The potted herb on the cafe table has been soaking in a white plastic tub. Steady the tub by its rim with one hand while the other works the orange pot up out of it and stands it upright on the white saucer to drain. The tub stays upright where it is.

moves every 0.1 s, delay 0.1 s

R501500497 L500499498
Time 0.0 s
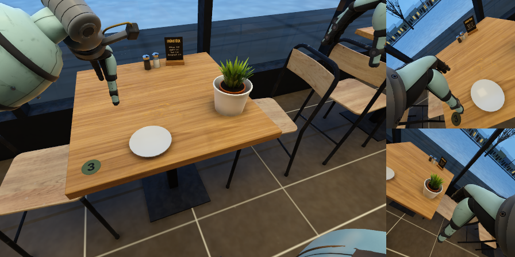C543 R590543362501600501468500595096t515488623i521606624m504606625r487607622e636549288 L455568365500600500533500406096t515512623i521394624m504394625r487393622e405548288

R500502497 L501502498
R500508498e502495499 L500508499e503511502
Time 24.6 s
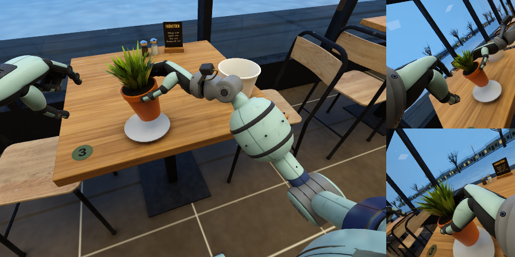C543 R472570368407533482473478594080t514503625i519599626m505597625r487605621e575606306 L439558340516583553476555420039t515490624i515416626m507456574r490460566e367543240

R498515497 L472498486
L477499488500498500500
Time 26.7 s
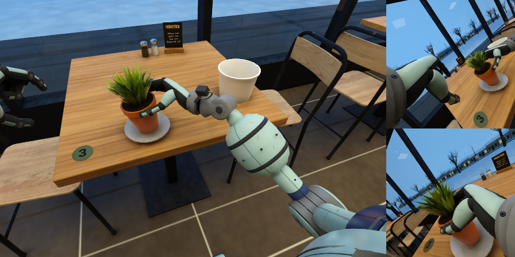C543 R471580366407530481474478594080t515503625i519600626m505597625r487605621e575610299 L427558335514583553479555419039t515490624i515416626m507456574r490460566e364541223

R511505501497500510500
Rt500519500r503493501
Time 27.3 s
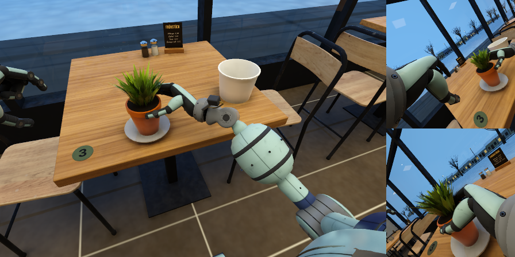C543 R475582367403517480476477595080t515503625i520600626m505597625r488604621e578612295 L427558335514583553479555419039t515490624i515416626m507456574r490460566e364541224

R500500499t500499500i500501500m500501500r500501500
hold
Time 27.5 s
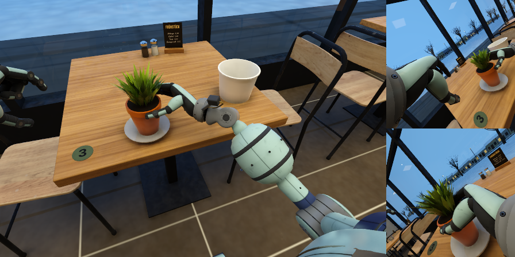C543 R475582367404517480476477594081t516502625i520600626m506597625r488605621e578612295 L427558335514583553479555419039t515490624i515416626m507456574r490460566e364541224

Ri500501500m499502500r500501500
Rt499500500m499502500r500501500
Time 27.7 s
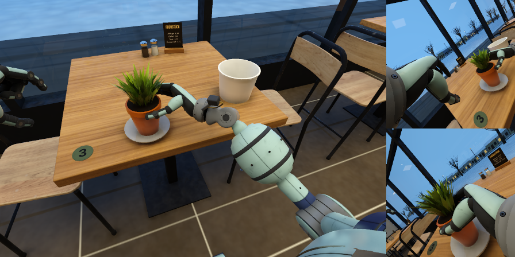C543 R475582367404517480476477594083t516501625i520601626m506597625r488606621e578612295 L427558335514583553479555419039t515490624i515416626m507456574r490460566e364541224

Rt499497500m499505500r500502500
Rt499490500i500502500m498509500
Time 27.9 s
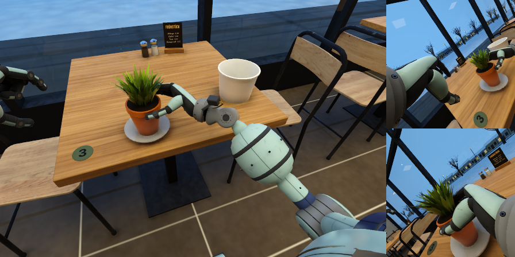C543 R475582367404517480476477594084t516501625i520601626m506598625r488606621e578612295 L427558335514583553479555419039t515490624i515416626m507456574r490460566e364541224

Rt500486498i501503499m498511500
Rt500490498m497509500r500499501
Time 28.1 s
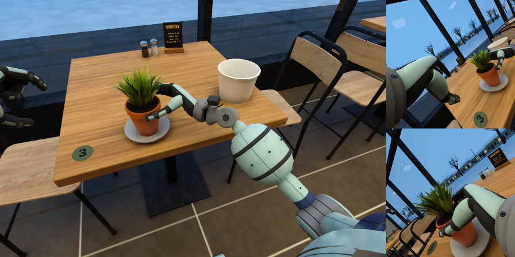C543 R475582367404517480476477595094t515494625i520602625m505604625r488608621e578612295 L427558335514583553479555419039t515490624i515416626m507456574r490460566e364541224

Rt500496499i501504499m499501500
Rm500497500
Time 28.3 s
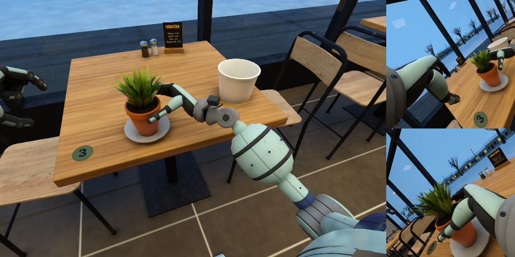C543 R475582367404517480476478595096t515488623i520602625m504610625r488607621e578612295 L427558335514583553479555419039t515490624i515416626m507456574r490460566e364541223

hold
R501497500
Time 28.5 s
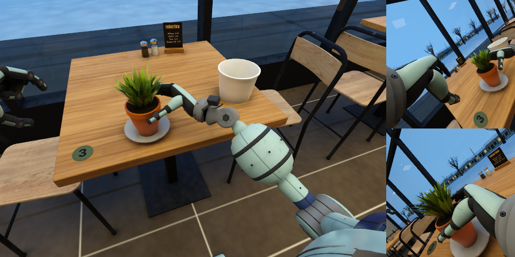C543 R475582367404517480476478595096t515488623i521605624m504607625r488607622e578612295 L427558335514583553479555419039t515490624i515416626m507456574r490460566e364541224

R501496502
R503496503
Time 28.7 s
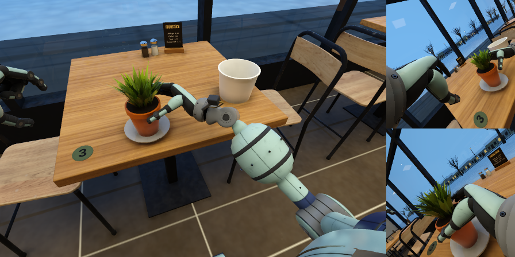C543 R475582367404517480476478595096t515488623i521606624m504607625r488607622e578612295 L427558335514583553479555419039t515490624i515416626m507456574r490460566e364541224

R507496503
R512496503
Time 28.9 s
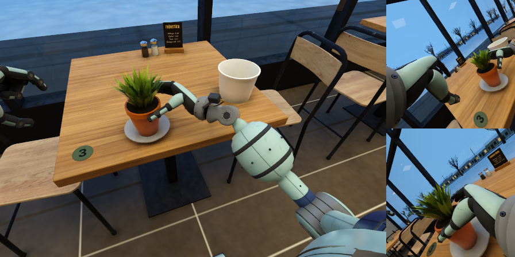C543 R475581368404517480476478595096t515488623i521606624m504607625r488607622e578611296 L427558335514583553479555419039t515490624i515416626m507456574r490460566e364541223

R517496502
R524496502
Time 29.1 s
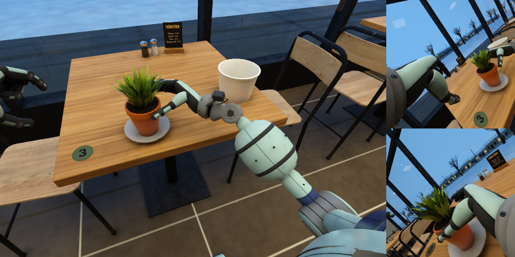C543 R478580369404517480477478595096t515488623i521606624m504607625r488607622e580611297 L427558335514583553479555419039t515490624i515416626m507456574r490460566e364541223

R531494503e513497500
R537490504e516495500
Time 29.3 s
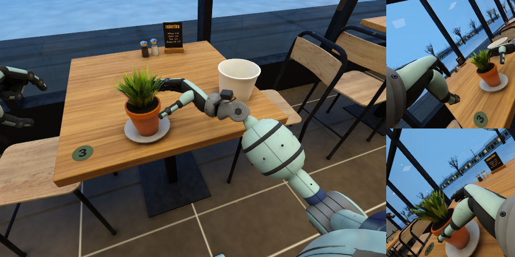C543 R484580370404517480476478595096t515488623i521606624m504607625r488607622e584610296 L427558335514583553479555419039t515490624i515416626m507456574r490460566e364541223

R540487502
R539483498
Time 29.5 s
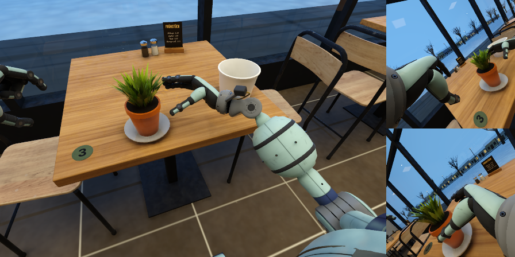C543 R492578371404517480477478595096t515488623i521606624m504607625r488607622e588609295 L427558335514583553479555419039t515490624i515416626m507456574r490460566e364541223

R535481494
R527482493
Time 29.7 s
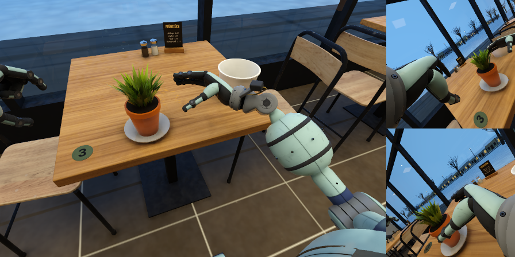C543 R500574370404518480476478595096t515488623i521606624m504607625r488607622e594607294 L427558335514583553479555419039t515490624i515416626m507456574r490460566e364541223

R519486493
R509491495
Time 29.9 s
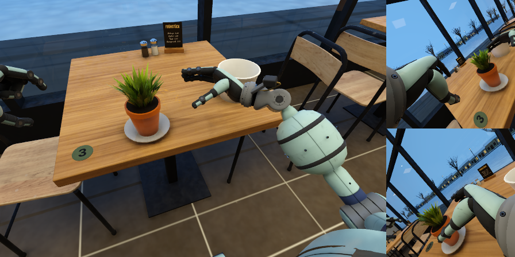C543 R505571369404517480476477595096t515488623i521606624m504607625r488607622e599605292 L427558335514583553479555419039t515490624i515416626m507456574r490460566e364541224

hold
R500499499
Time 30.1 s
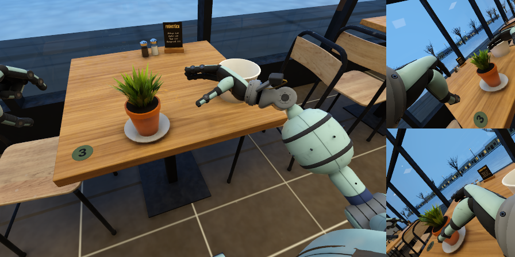C543 R506569368404517480476478595096t515488623i521606624m504607625r488607622e601604292 L427558335514583553479555419039t515490624i515416626m507456574r490460566e364541224

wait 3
R501500499
hold
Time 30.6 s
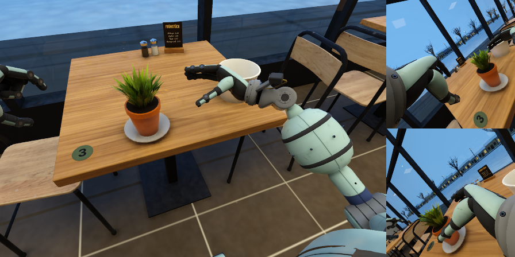C543 R506569368404517480476478595096t515488623i521606624m504607625r488607622e600604292 L427558335514583553479555419039t515490624i515416626m507456574r490460566e364541224

hold
hold
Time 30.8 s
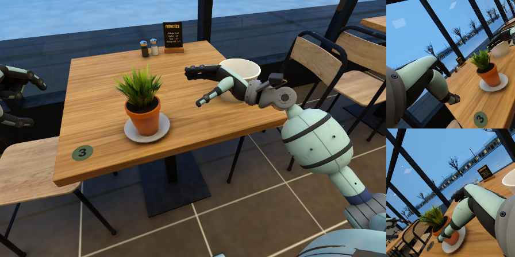C543 R506569368404517480476478595096t515488623i521606624m504607625r488607622e600604292 L427558335514583553479555419039t515490624i515416626m507456574r490460566e364541224

hold
hold
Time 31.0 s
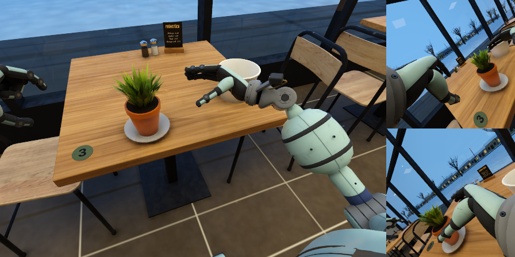C543 R506570368404517480476478595096t515488623i521606624m504607625r488607622e600604292 L427558335514583553479555419039t515490624i515416626m507456574r490460566e364541224

hold
hold
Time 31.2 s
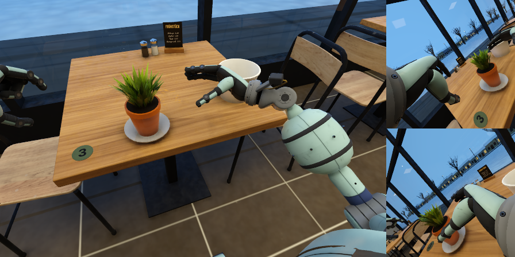C543 R506570368404517480476478595096t515488623i521606624m504607625r488607622e600604292 L427558335514583553479555419039t515490624i515416626m507456574r490460566e364541224

hold
hold
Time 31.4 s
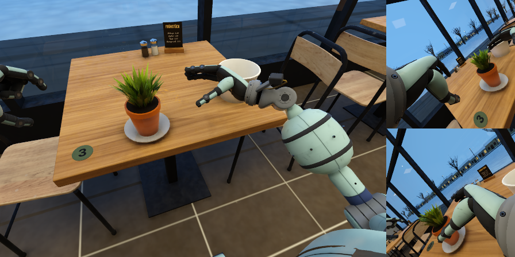C543 R506570368404517480476478595096t515488623i521606624m504607625r488607622e600604292 L427558335514583553479555419039t515490624i515416626m507456574r490460566e364541224

done
